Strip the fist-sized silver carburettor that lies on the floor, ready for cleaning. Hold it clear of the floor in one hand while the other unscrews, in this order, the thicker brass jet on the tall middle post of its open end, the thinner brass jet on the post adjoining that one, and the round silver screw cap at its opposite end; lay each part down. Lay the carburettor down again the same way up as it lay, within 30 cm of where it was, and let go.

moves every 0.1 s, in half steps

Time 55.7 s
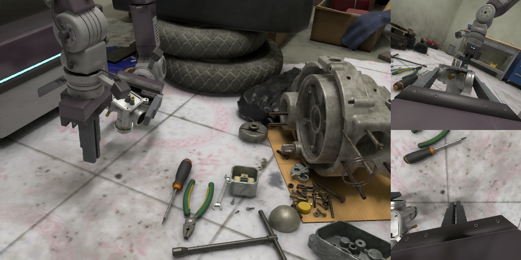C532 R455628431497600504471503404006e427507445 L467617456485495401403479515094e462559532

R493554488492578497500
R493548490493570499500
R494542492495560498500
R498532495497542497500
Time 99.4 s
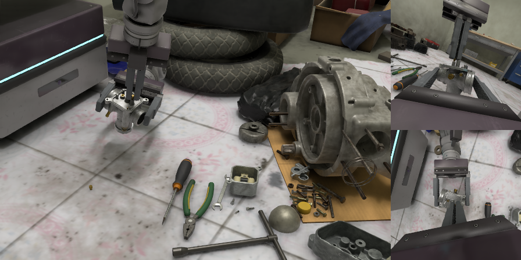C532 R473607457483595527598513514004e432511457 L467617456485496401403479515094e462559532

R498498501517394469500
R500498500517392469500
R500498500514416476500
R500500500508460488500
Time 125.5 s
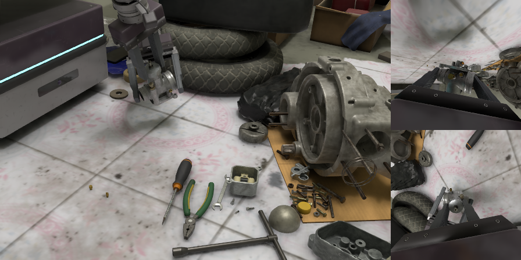C532 R481605486518594530440535428041e430491471 L485621485520553418597478509094e478521539

R500498500478394466500
R500498500478394466500
R500500500479394468500
R500500500479396468500
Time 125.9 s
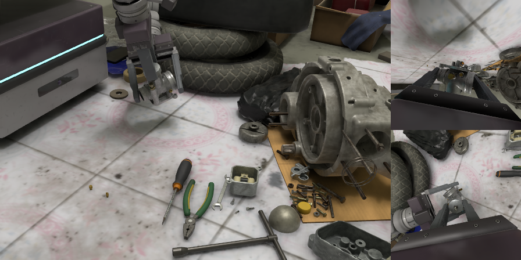C532 R481605486518594530517527405041e430491471 L485621485520553418597478509094e478521539

R500498500478396466500
R500498500478394466500
R500500500478394466500
R500500500478394466500
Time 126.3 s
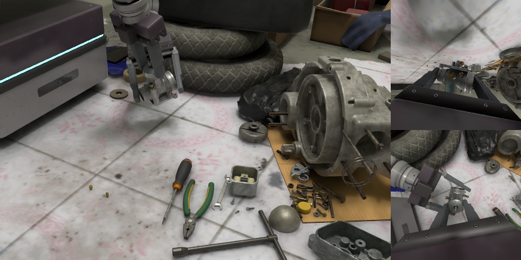C532 R481605486518594530583501445041e430491471 L485621485520553418597478509094e478521539

R500500500478394466500
R500500500478394466500
R500500500478394466500
R500498500484418474500
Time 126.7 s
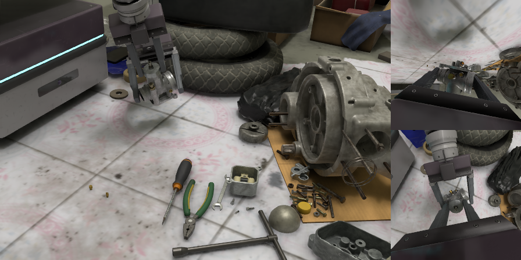C532 R481605486518594529595476520041e430491471 L485621485520553418597478509094e478521539

R500498500492460486500
R500500500
hold
hold
R500500500500500500513
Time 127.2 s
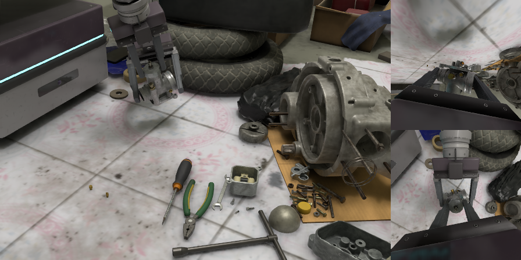C532 R481605486518594529592473530041e430491471 L485621485520553418597478509094e478521539

hold
hold
hold
R500498500505524507500
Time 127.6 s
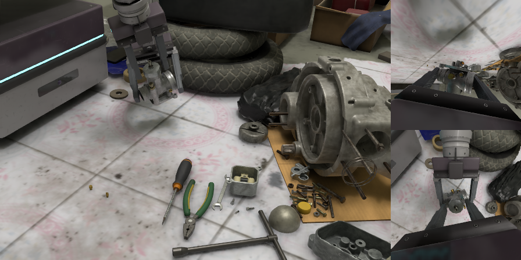C532 R481606486518594529592474528054e430491471 L485621485519553417597478509094e478521539

R500496500513564519500
R500498500518592527500
R500498500520600531500
R498498501521600532500
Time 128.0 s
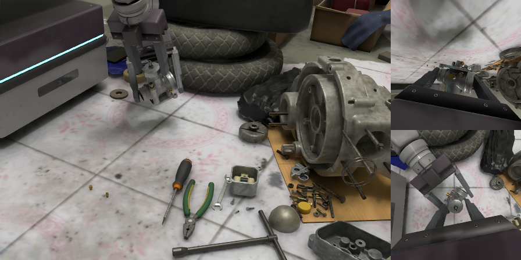C532 R481605486518594530592494462054e430491471 L485621485519553418597478509094e478521539

R498498501521600532500
R500498500520602531500
R500498500520602531500
R500498500521602532500
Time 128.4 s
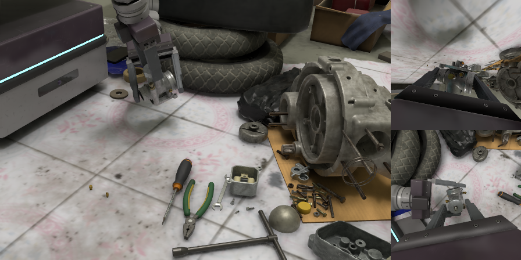C532 R481605486519594530539520410054e430491471 L485621485519553418597478509094e478521539

R500498500521600532500
R500498500521600532500
R500498500521602532500
R499498498521602532500
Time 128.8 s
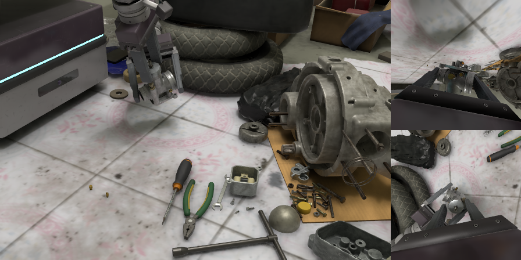C532 R481605486518594530462535414054e430491471 L485621485519553418597478509094e478521539

R498498501520602531500
R498498501520602531500
R500498500520600531500
R500498500521600532500
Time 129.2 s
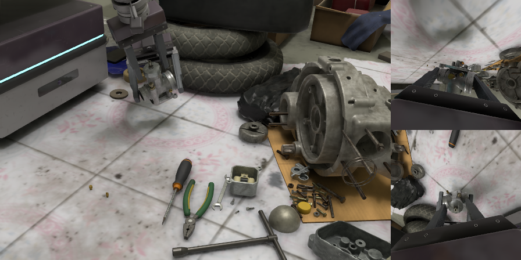C532 R481605486519594530409528470054e430491471 L485621485519553418597478509094e478521539

R500498500521602532500
R500498500521602532500
R500498500520602531500
R500498500520602531500
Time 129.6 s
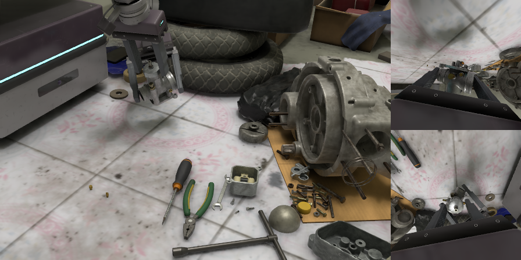C532 R481605486519594530411504545054e430491471 L485621485519553418597478509094e478521539

R500498500520600531500
R500498500521600532500
R500498500521602532500
R500498500519602533500
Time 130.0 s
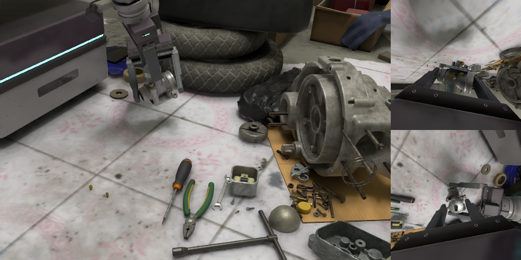C532 R481605486518594530468477592054e430491471 L485621485519553418597478509094e478521539

R498498501518602531500
R498498501520602531500
R500498500520600531500
R499498498516578526500
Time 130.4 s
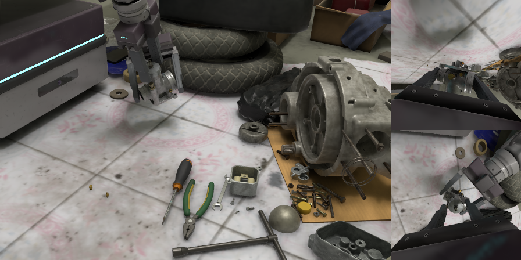C532 R481605486518594530542465584054e430491471 L485621485519553418597478509094e478521539

R500498500507540512500
hold
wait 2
R497498499500498500460
R497498499500500500460
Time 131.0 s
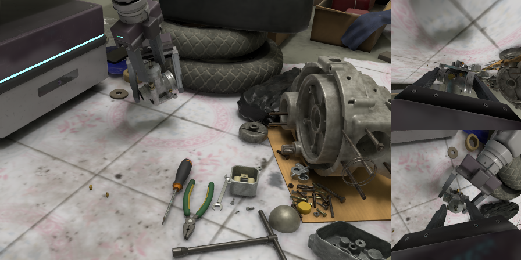C532 R481605486518594529551465578054e430491471 L485621485519553418597478509094e478521539

R500498500500500500460
R500500500500500500490
R500500500495476493490
R500498500487434480490
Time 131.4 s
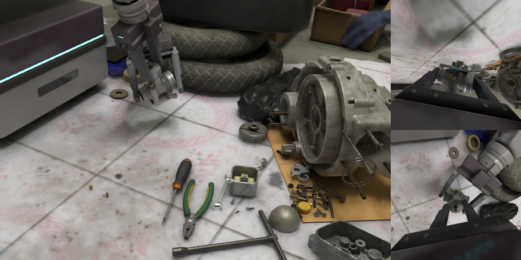C532 R481605486518594529546465582041e430491471 L485621485519553418597478509094e478521539

R500498500482406469500
R500500500481396467500
R500500500479394468500
R500498500478394466500
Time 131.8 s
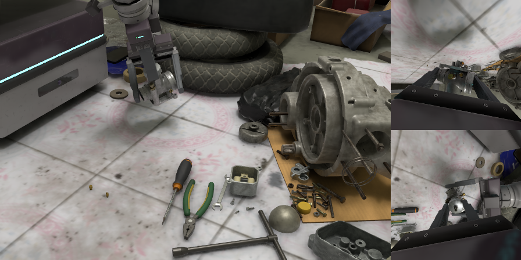C532 R481605486518594530481474594041e430491471 L485621485519553418597478509094e478521539

R498498501478394466500
R498500501478396466500
R500500500479396468500
R500500500479394468500
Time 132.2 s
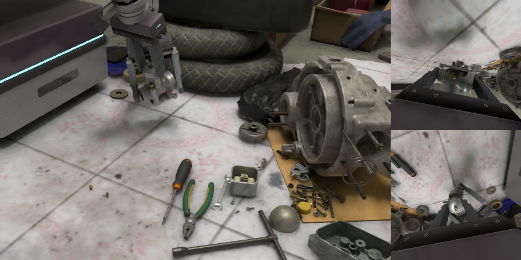C532 R481605486518594530411503545041e430491471 L485621485520553417597478509094e478521539

R500500500478394466500
R500500500478394466500
R500498500479394468500
R500500500479394468500
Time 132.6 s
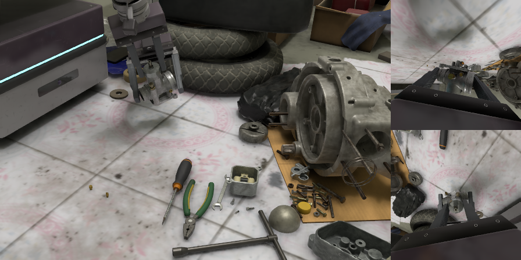C532 R481605486518594530410528467041e430491471 L485621485520553417597478509094e478521539

R500500500478394466500
R500500500478396466500
R500500500478396466500
R500500500478394466500
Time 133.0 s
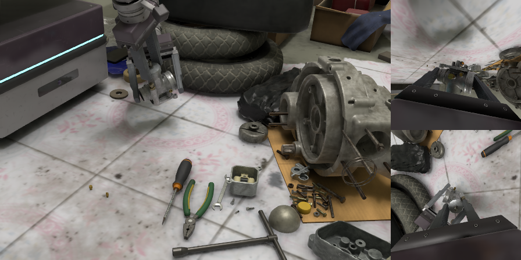C532 R481605486518594529458535416041e430491471 L485621485520553418597478509094e478521539

R500500500478394466500
R500500500479394468500
R500500500479394468500
R500500500478396466500
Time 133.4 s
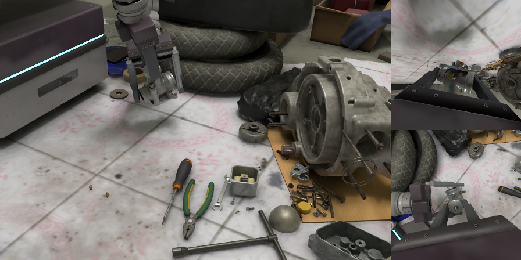C532 R481605486518594530548518414041e430491471 L485621485520553418597478509094e478521538

R498500501480396465500
R500500500478394466500
R500500500478394466500
R500500500478394466500
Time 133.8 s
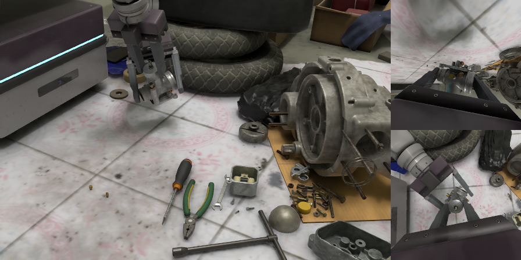C532 R481605486518594530596490473041e430491471 L485621485520553418597478509094e478521539

R500500500478396466500
R500500500478396466500
R500500500483418472500
R500500500492460486500
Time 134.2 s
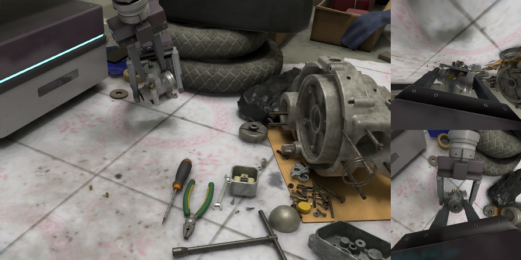C532 R481605486518594530584470544041e430491471 L485621485520553418597477509094e478521539

hold
hold
R500500500500500500513
hold
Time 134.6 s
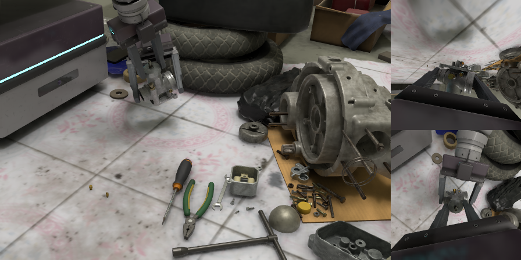C532 R481605486518594530582469549041e430491471 L485621485520553418597478509094e478521538

hold
hold
R500498500503508501500
R500498500507544512500
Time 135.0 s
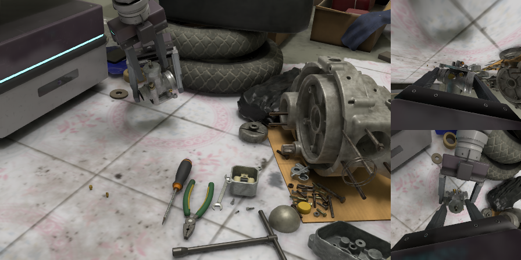C532 R481605486518594530583469547054e430491471 L485621485519553417597478509094e478521539

R500498500516584526500
R500498500521602532500
R500498500521606532500
R500498500521606532500
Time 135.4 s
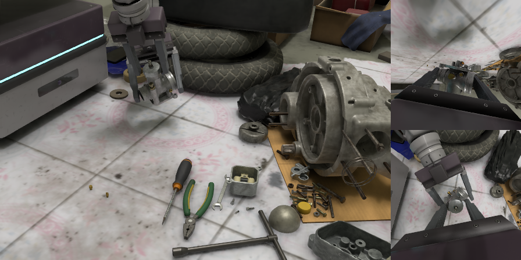C532 R481605486518594530598484489054e430491471 L485621485519553418597478509094e478521539

R500498500521606532500
R498498501521606532500
R498498501522604534500
R500498500522604534500
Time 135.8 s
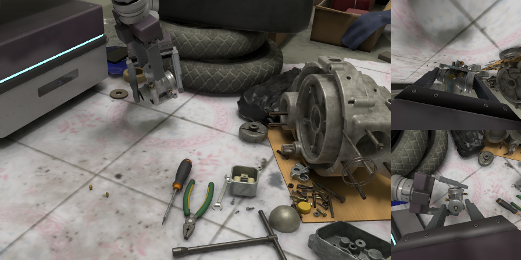C532 R481605486518594530553516417054e430491471 L485621485519553417597478509094e478521539

R500498500521606532500
R500498500521606532500
R500498500521606532500
R500498500521606532500
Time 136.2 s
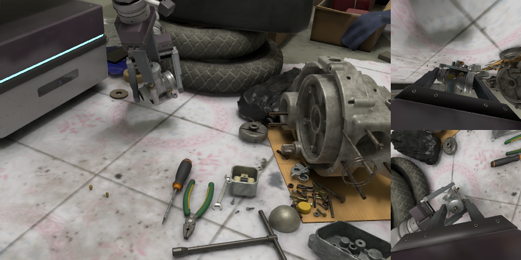C532 R481605486518594529474533409054e430491471 L485621485519553418597478509094e478521539

R498498501521606532500
R498498501521606532500
R500498500523606532500
R500498500523606532500
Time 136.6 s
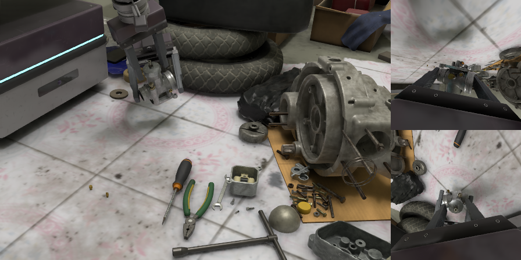C532 R481605486519594529417531453054e430491471 L485621485519553418597478509094e478521539

R499498498522606534500
R500498500522604534500
R500498500521604532500
R500498500521606532500
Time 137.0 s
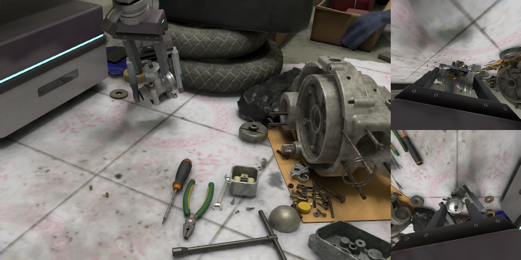C532 R481605486518594530408505539054e430491471 L485621485519553418597478509094e478521539

R500498500521606532500
R500498500521606532500
R500498500521606532500
R500498500521606532500
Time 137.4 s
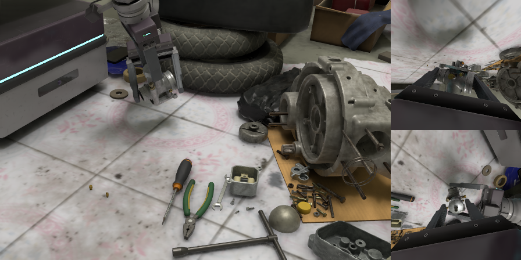C532 R481605486519594530465478591054e430491471 L485621485519553418597478509094e478521539

R498498501520598531500
R498498501511562519500
R500498500503522507500
hold
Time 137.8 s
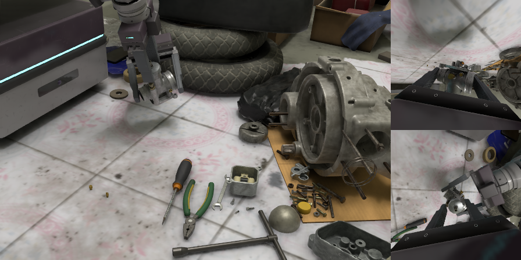C532 R481605486519594529514468594054e430491471 L485621485519553418597478509094e478521539

R499498498500500500500
hold
hold
R500500500500500500460
R500500500500500500460
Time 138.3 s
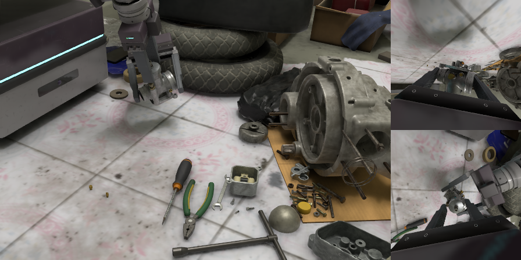C532 R481606486518594529514468594042e430491471 L485621485519553418597478509094e478521539

R498498501500500500460
R498498501500500500490
R500498500498492496490
R500498500492456486490
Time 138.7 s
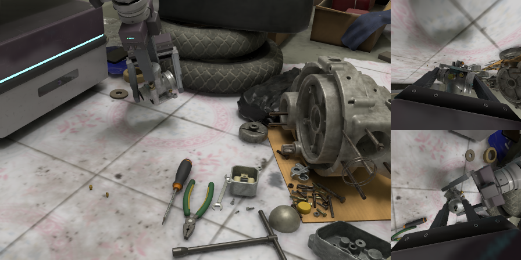C532 R481605486518594529512468594041e430491471 L485621485519553417597478509094e478521539

R500498500484418474500
R498498501479398468500
R498498501478394466500
R498498501479394468500
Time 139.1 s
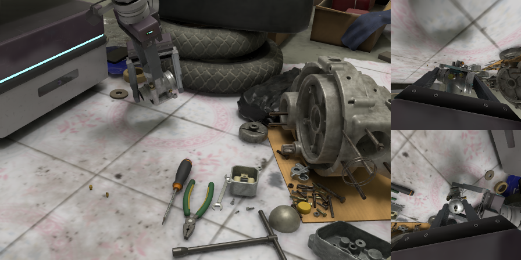C532 R481605486519594529444486582040e430491471 L485621485519553417597478509094e478521539

R500498500479394468500
R500498500479394468500
R499498498479394468500
R497498499479394468500
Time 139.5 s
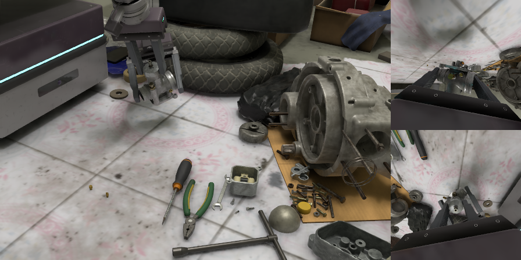C532 R481605486519594530403514517040e430491471 L485621485519553417597478509094e478521539

R498498501479394468500
R498498501478394466500
R500500500478394466500
R499500498477394467500
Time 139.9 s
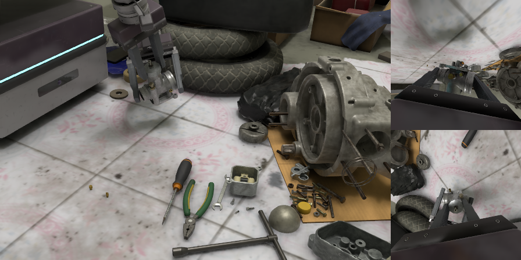C532 R481605486519593530426534442040e430491471 L485621485520553417597478509094e478521539

R499498498477394467500
R500498500478394466500
R500498500478396466500
R500498500478396466500
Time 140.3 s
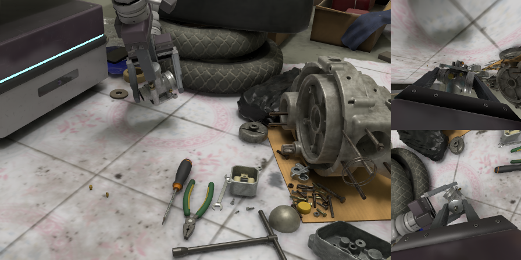C532 R481605486519594530508529405040e430491471 L485621485520553417597478509094e478521539

R500498500478394466500
R500500500478394466500
R500498500478396466500
R500498500478396466500
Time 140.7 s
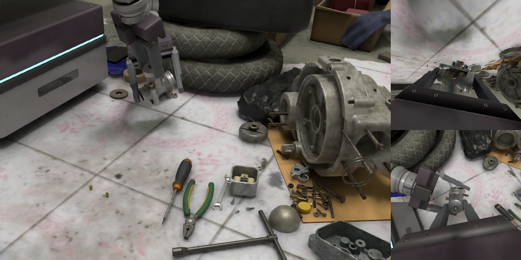C532 R481605486518594530578505438040e430491471 L485621485520553417597477508094e478521539

R500498500478394466500
R500498500478394466500
R500498500480394465500 L500496500499498503500
R500498500480396465500
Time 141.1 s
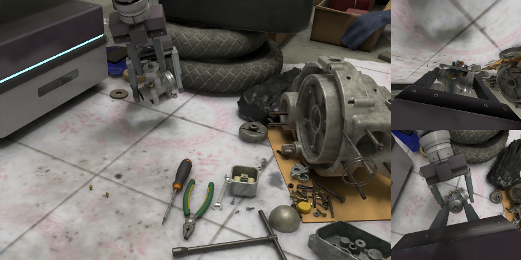C532 R481605486517594530597478513040e430491471 L485621485520553418597477509094e478521538

R500500500481402467500
R500498500488438477500
hold
hold
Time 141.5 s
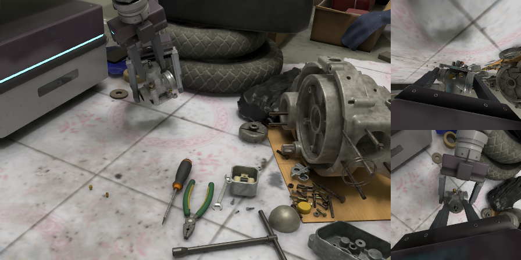C532 R481605486518594529582469549040e430491471 L485621485520553418597477509094e478521538

hold
R500498500502500499514
hold
hold
hold
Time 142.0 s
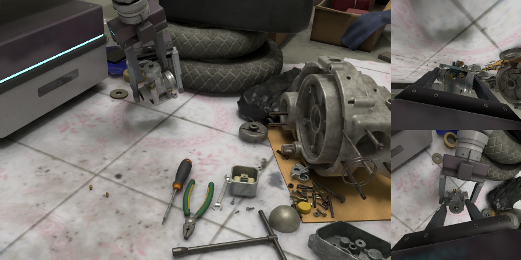C532 R481605486518594530582469549054e430491471 L485621485520553417597479509094e478521539

R500498500505524507500
R500498500513566519500
R500498500517594529500
R500498500521604532500
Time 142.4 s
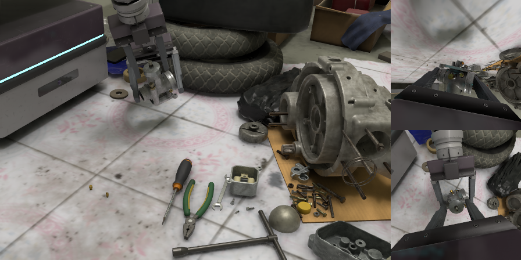C532 R481605486518594529597478509054e430491471 L485621485520553417597479509094e478521539

R500500500521606532500
R500498500521606532500
R500498500521604532500
R500498500521604532500
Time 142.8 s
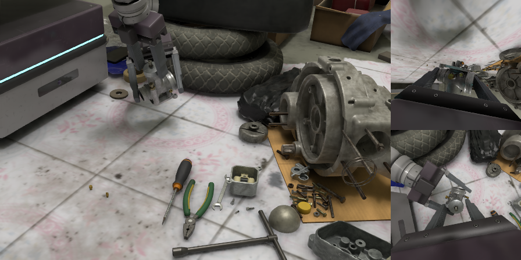C532 R481605486519594529577505436054e430491471 L485621485520553418597479509094e478521539

R498498501522606534500
R498498501522606534500
R500498500521606532500
R500498500521606532500
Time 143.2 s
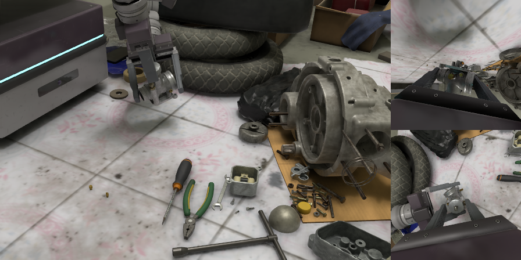C532 R481605486518594529505529404054e430491471 L485621485520553418597479509094e478521539

R500498500521604532500 L500496500501500497500
R500498500521604532500
R500498500521606532500
R500498500521606532500
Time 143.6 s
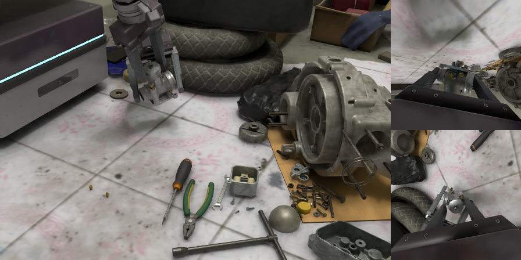C532 R481605486518594529431533436054e430491471 L485621485520553418597478509094e478521538

R500498500521606532500
R500498500521606532500
R500498500521604532500
R500498500521604532500
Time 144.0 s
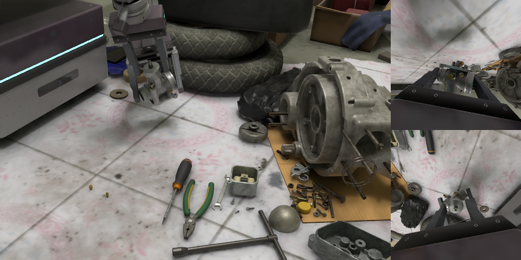C532 R481605486518594529402516509054e430491471 L485621485520553418597478509094e478521538

R500498500521606532500
R500498500521606532500
R498498501521606532500
R498498501521606532500
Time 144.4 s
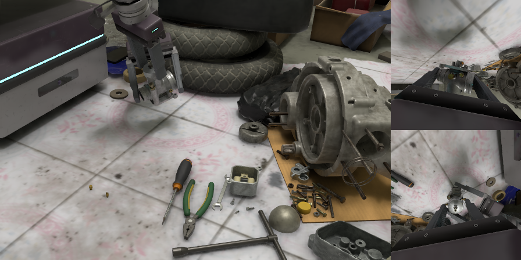C532 R481605486518594530437488577054e430491471 L485621485520553418597478509094e478521538

R500498500521606532500
R500498500521604532500
R500498500521604532500
R500498500521606532500
